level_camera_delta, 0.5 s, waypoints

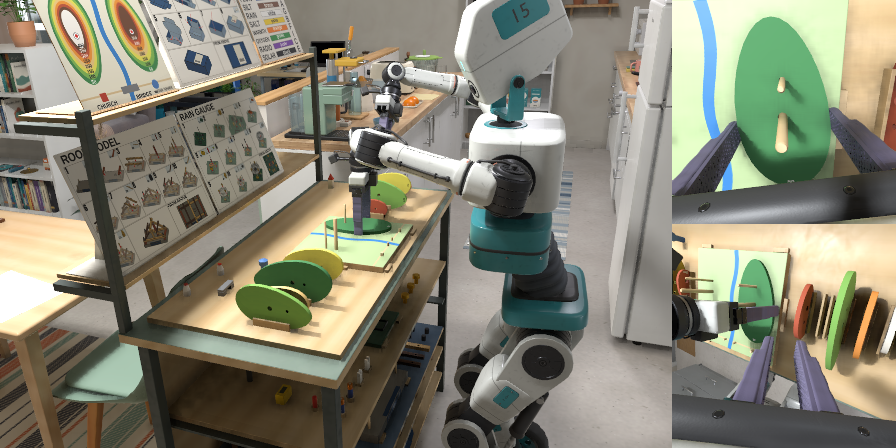R 121 501 1809, -19 87 -46, 32 50 80, 26. L 52 668 1639, 0 100 -1, 24 1 97, 107. Base. Camera 1574, -1 38 93, 100 4 0

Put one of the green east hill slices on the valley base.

R500500500 L500499500500500500515 B500500500
